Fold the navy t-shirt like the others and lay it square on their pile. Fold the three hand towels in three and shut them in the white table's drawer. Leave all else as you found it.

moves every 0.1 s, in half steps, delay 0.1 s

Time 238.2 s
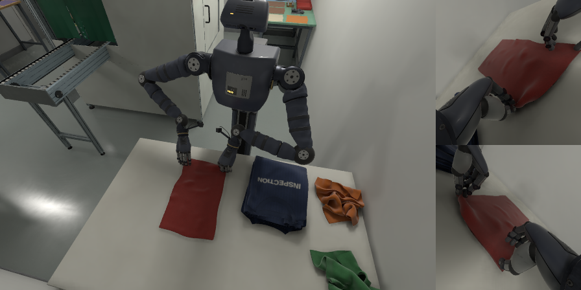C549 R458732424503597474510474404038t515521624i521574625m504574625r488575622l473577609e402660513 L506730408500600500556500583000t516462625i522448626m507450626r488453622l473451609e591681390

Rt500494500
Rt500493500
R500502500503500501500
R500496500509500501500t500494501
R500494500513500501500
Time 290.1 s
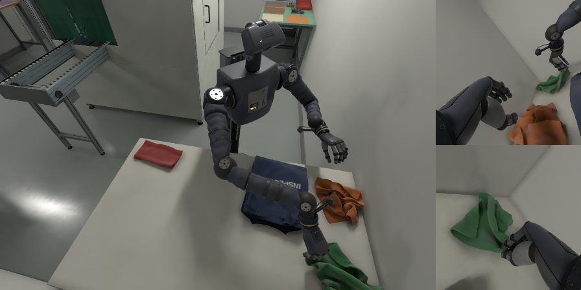C549 R586718301502600492532492406000t515537625i522552626m502550625r488547621l472549609e505670367 L633698392515564425488577563036t515479624i521428625m504428625r488428621l472425609e649709517

hold
hold
R492474490495502497500
R485448482487502494500
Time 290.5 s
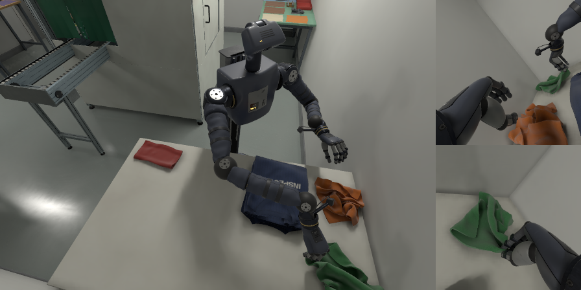C549 R586718302502600492532492406000t515538625i522552626m502550625r488547621l472549609e505670367 L633698392515564425488577563036t515479624i521428625m504428625r488428621l472425609e649709517

R480434479484502495500
R479436480484502495500
R482434480484502495500
R484436483486500496500e477478495
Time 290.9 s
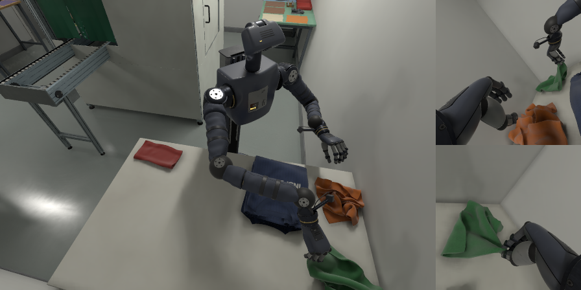C549 R582705297506598482530481407000t515538625i522552626m502551625r488547621l472549609e500667366 L633697392515564425488577563036t515479624i521428625m504428625r488428621l472425609e649709517

R483436485486502496500e477474495
R482436487487502494500e477474495
R482438487487502494500
R482436487486502496500
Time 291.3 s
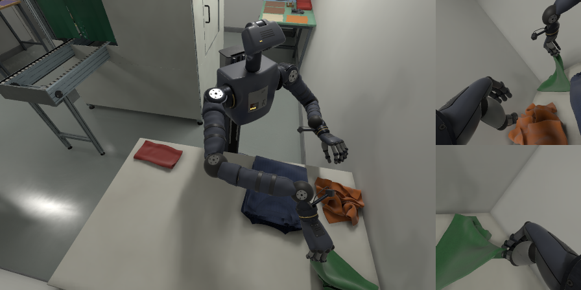C549 R579692293509596472528470409000t515538625i522552626m502551625r488547621l472549609e495662365 L633698392515564425488577563036t515479624i521428625m504428625r488428621l472425609e649709517

R481436489486502496500
R483434490486502496500
R482434491486502496500
R483434494486502496500
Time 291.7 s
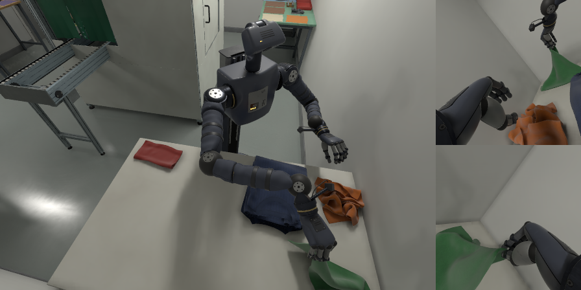C549 R575678290511592462526460412000t515538625i522552626m502551625r488547621l472549609e491658364 L633698392515564425488577563036t515479624i521428625m504428625r488428621l472425609e649709517

R482434499486502496500
R481434500486502496500e478476501
R481432505489500495500
R481432507489500495500
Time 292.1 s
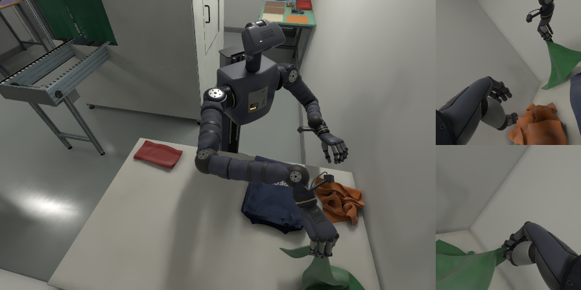C549 R571664289513587452524451416000t515538625i522552626m502551625r488547621l472549609e487654364 L633698392515564425488577563036t515479624i521428625m504428625r488428621l472425609e649709517

R480432506488500497500
R478432505488500497500
R477430507490500497500
R476430509490500497500
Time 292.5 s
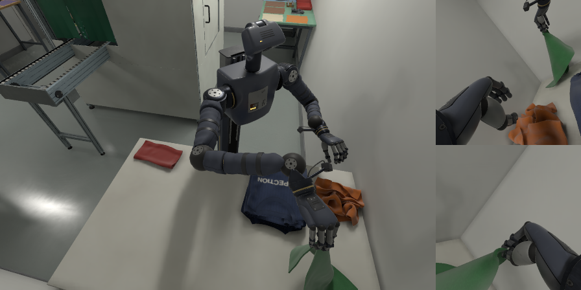C549 R567649290515582445522443421000t515538625i522552626m502551625r488547621l472549609e483650365 L633698392515564425488577563036t515479624i521428625m504428625r488428621l472425609e649709517

R473428510488500497500e478474505
R474434508488500497500
R485458505
hold
